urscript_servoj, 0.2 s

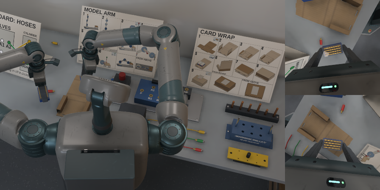R joints 104 5 -108 89 -71 64 -24, 574 112 74, -4 18 -98, 98 21 0, 84. L joints 92 59 -91 123 -89 90 -14, 502 301 77, 0 0 -100, -98 -21 0, 85. Torso joints 612. Base. Camera -690 -69 1488, 64 -5 -77, -4 -100 4
servoj([1.8106, 0.0928, -1.8919, 1.5620, -1.2438, 1.1093, -0.4158]) # right
rq_move(88) # right
servoj([1.6079, 1.0335, -1.5846, 2.1491, -1.5508, 1.5704, -0.2460]) # left
rq_move(86) # left
set_torso([0.612])
set_base([0.000, 0.000, 0.0000])

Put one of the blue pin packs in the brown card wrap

servoj([1.8136, 0.0917, -1.8916, 1.5660, -1.2449, 1.1084, -0.4109]) # right
rq_move(109) # right
servoj([1.6090, 1.0372, -1.5838, 2.1532, -1.5504, 1.5707, -0.2453]) # left
rq_move(109) # left
set_base([-0.015, 0.025, -0.0439])
